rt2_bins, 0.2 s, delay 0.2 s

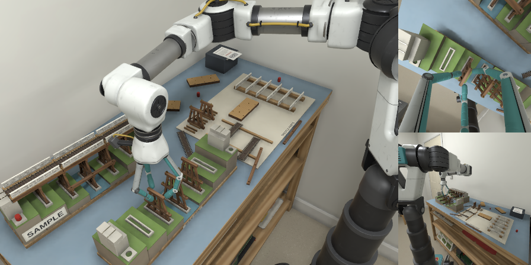R 560 -73 134, 1 1 -100, -67 -74 -1, 36, tips 0 -15 199, 25 14 199, -25 14 199. Base. Camera 500 480 817, -7 -75 -66, -100 9 0

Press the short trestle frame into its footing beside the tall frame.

0 128 128 137 128 128 128 203 128 128 128 128 128 128 128 128 128 128 128 128
